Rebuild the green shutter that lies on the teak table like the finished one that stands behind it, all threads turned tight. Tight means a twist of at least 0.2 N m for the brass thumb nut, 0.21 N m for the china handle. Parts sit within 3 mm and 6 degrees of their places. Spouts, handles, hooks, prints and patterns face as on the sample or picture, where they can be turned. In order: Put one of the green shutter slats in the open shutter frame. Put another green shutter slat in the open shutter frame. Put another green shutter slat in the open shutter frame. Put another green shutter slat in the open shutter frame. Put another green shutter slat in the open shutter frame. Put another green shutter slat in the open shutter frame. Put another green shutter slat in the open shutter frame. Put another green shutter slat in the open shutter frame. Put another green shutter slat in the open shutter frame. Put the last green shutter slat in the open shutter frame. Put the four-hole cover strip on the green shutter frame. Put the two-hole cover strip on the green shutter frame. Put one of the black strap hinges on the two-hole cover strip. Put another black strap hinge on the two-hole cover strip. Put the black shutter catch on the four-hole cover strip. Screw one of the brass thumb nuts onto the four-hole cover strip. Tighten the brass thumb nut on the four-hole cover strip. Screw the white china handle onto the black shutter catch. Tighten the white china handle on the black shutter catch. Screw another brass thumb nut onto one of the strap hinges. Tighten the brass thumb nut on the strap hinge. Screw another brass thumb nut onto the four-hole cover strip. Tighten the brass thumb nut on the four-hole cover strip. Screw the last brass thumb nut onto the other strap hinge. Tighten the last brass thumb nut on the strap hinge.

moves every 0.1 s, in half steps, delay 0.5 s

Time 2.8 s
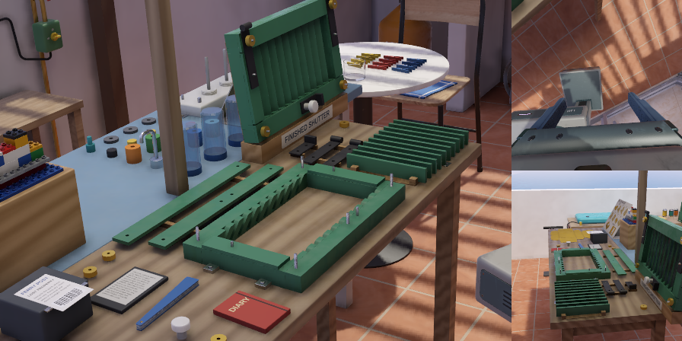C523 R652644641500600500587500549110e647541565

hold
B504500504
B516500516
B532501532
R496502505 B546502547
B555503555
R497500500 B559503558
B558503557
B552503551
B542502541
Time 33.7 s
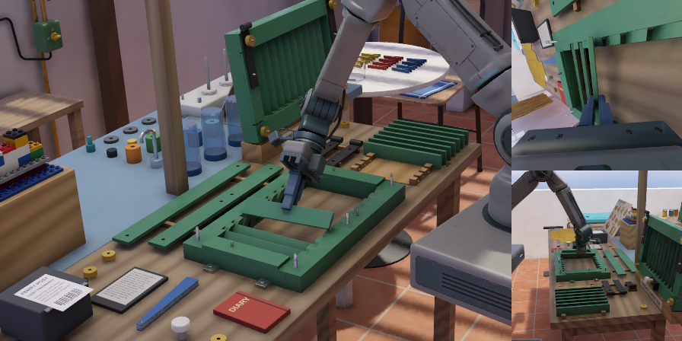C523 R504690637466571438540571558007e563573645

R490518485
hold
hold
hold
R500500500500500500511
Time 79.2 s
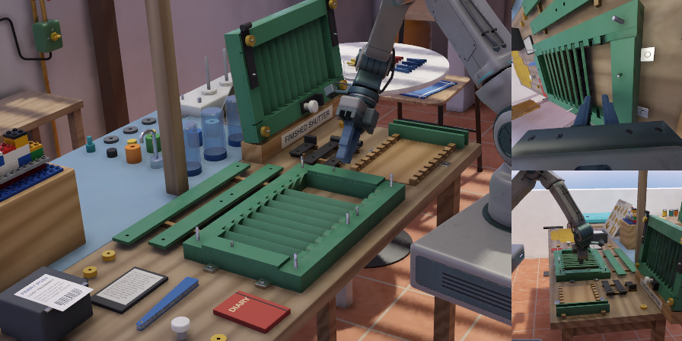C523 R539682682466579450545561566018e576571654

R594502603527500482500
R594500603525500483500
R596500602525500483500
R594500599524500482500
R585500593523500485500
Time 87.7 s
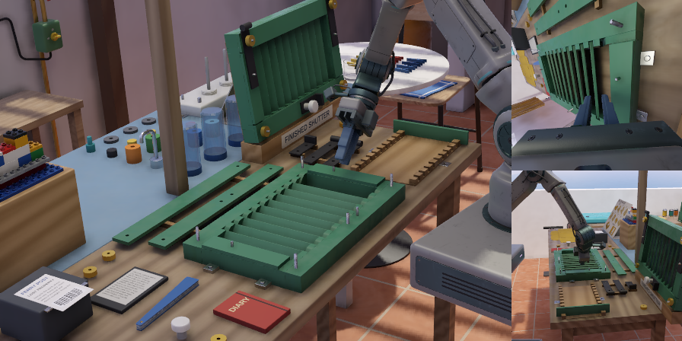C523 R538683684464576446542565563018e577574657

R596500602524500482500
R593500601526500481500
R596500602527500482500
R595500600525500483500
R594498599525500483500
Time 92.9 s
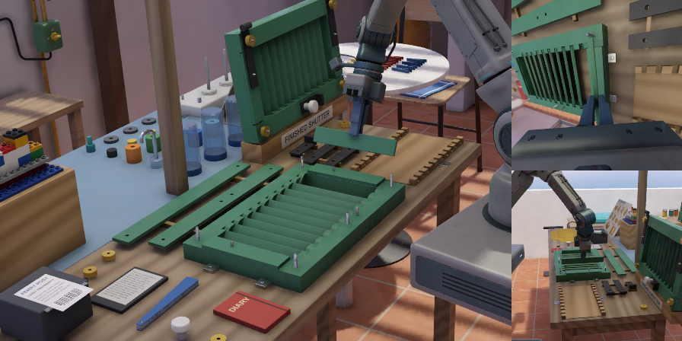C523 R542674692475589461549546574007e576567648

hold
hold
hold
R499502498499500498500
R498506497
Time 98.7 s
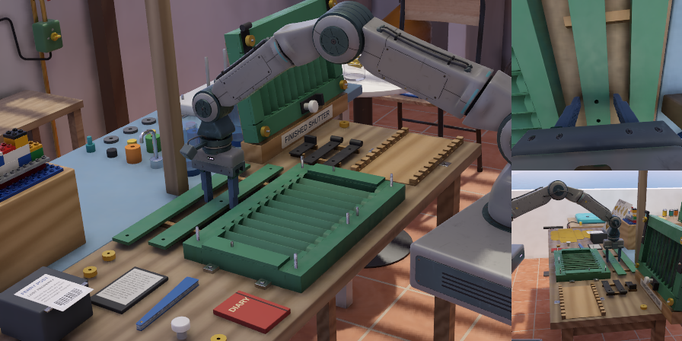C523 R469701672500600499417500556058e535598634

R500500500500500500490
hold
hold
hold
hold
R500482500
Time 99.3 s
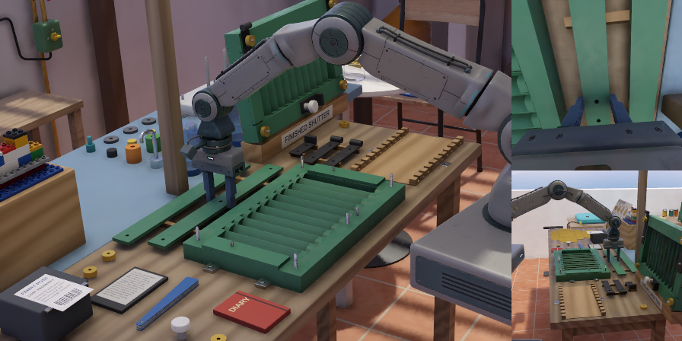C523 R469701672500600499417500556044e535598633

R502460499
R505430497
R516418492
R545432473
R577460449
R595480437
R600488434
R600494437e555428459
R601494436e555436459
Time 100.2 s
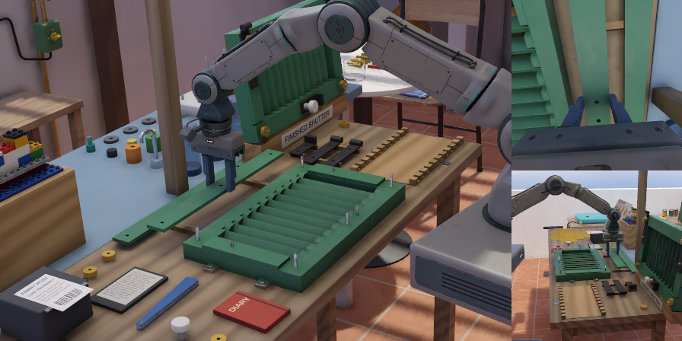C523 R470689671500600499417500556044e538590632

R601494436e557442463
R599494435e559448466
R595496440e557454467
R585496444
R565496457
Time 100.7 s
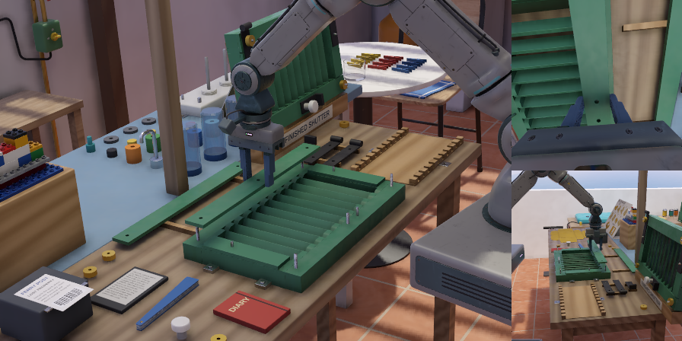C523 R493683656499600500417500556044e552568622

R543496471
R520500487
R507500496500498500500
hold
hold
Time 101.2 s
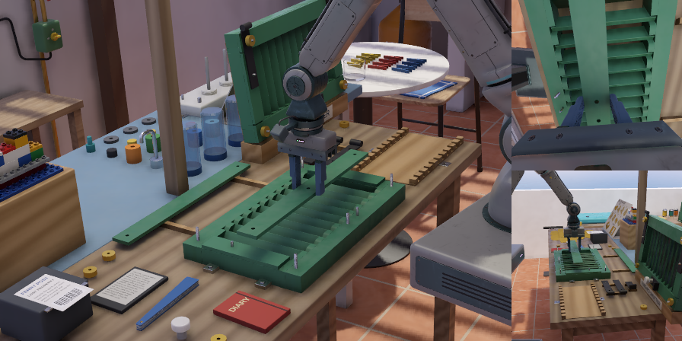C523 R518681641499600500417500556044e567555613

R517502489
R535506477
R548508468
R548510468
R533514478
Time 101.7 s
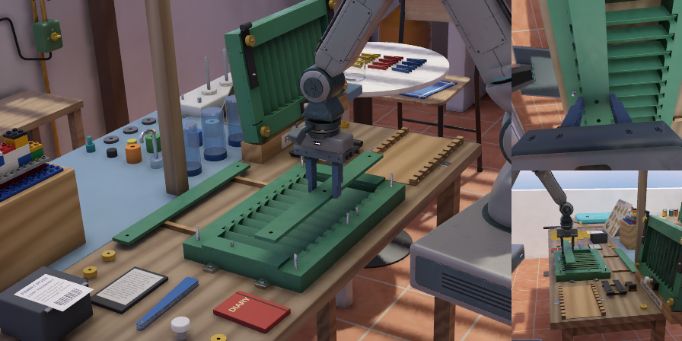C523 R523681637500600500417500555044e571552611

R517516489501500497500
R505520497
R502520499
R500520500
R501518502
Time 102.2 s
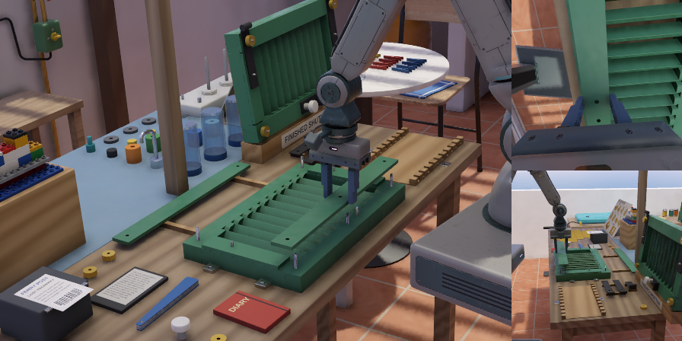C523 R532683631499600500417500556044e575550609

hold
R500502500
hold
hold
R500510500
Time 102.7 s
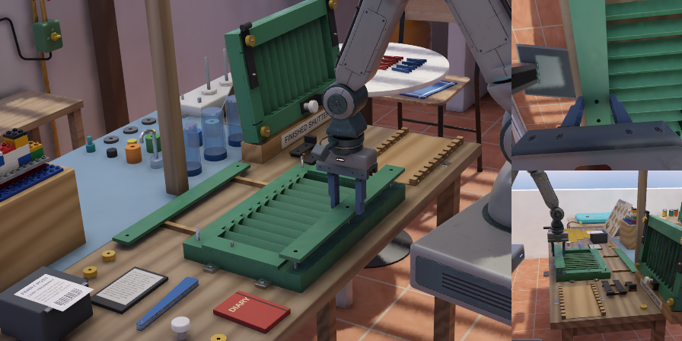C523 R534688630501600500417500556044e572552610

R500520500
R500526500
R500522500
R500514500
hold
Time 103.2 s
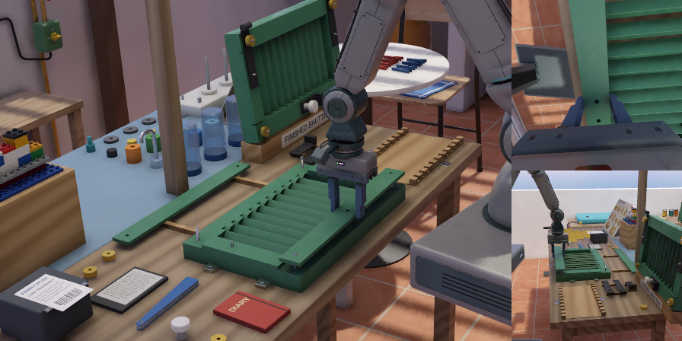C523 R534689630501600500417500556044e571552611

R501500502
hold
R501500502500500500513
hold
hold
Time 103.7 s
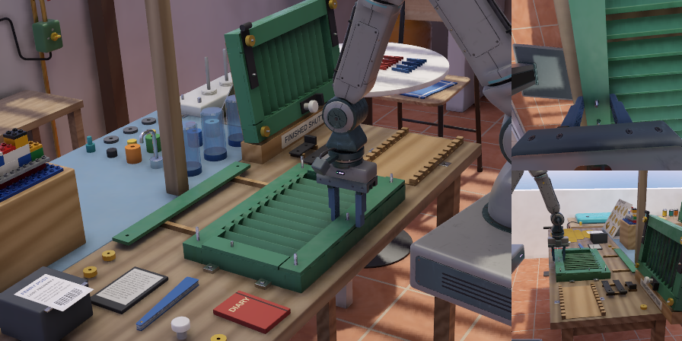C523 R534694630500600500417500556044e567555613

hold
hold
hold
R500480500
R496460501
R476446507501500502500
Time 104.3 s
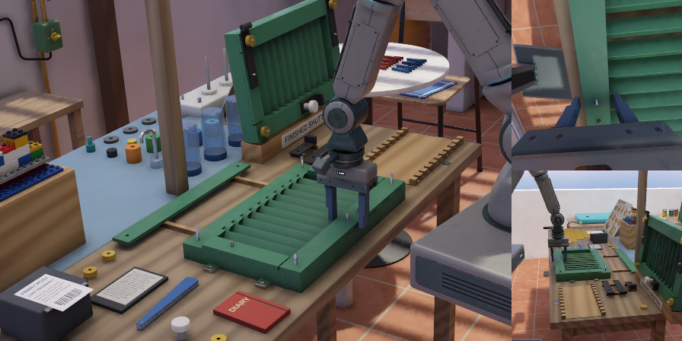C523 R534694630500600500417500556057e567555613

R449450514502502503500
R417466526e481508489
R395482533502500503500
R382494535502498503500
R383494537503500505500
R383494536503500505500
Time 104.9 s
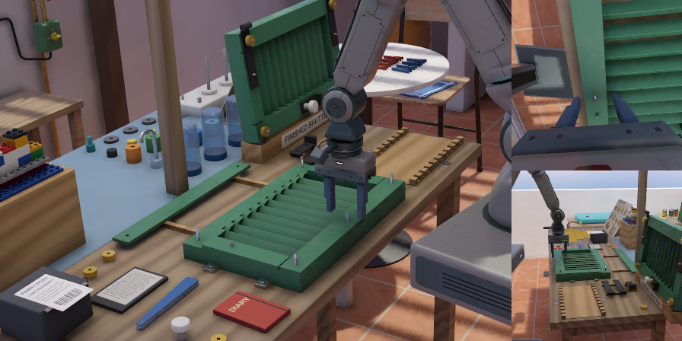C523 R532688631500600500417500556057e571552611

R383494537503500505500
R383494537503500505500
R383494537503500505500
R383494537503500505500
R383494537503500505500
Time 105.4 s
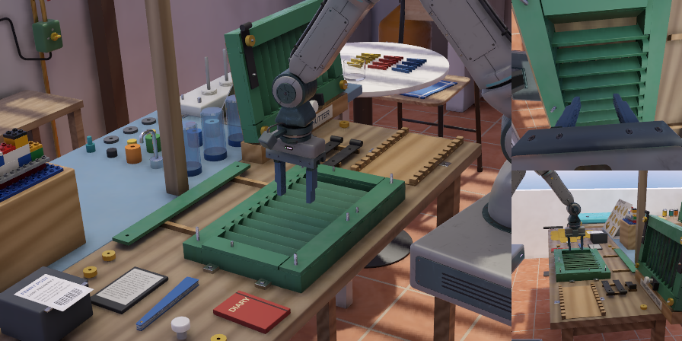C523 R506682638497600502417496556057e561558611

R384494538503500505500e441576515
R384492538503500505500e441586515
R386494534502500506500e443596519
R395494533502500506500e449606524
R421496526503500505500
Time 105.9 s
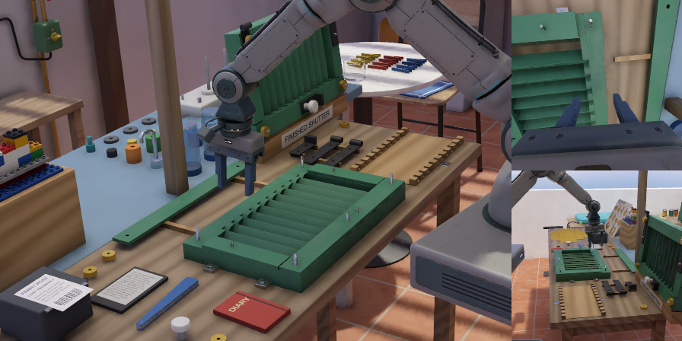C523 R475681647494600505417492556057e546572616

R447496518
R474496508
R491498504
hold
hold
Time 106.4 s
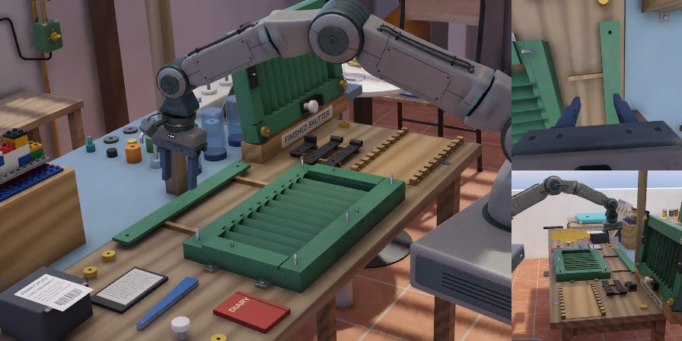C523 R446680656490599506418489555057e531596621

R505510511
R513524523
R521540539
R524548547
R527554552
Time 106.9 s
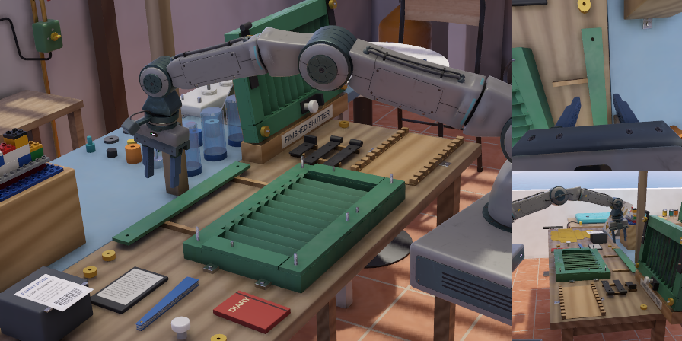C523 R439679658489599508418487555057e527606623

R525554553
R525552548
R520546542
R515534531
R512526521
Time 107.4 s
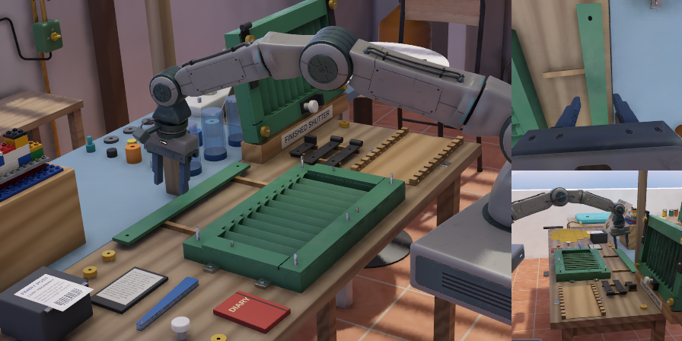C523 R443688666489599507418487555057e528607627

R506514513
hold
hold
R499500498498500501460
R500500500498500501460
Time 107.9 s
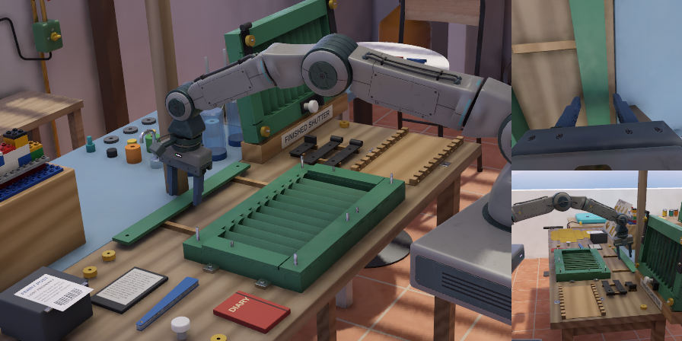C523 R449700677489599507418487555057e529613634

R500500500500500500460
R502498499500500500490
R500500500500500500490
R501500502501500502490
hold
hold
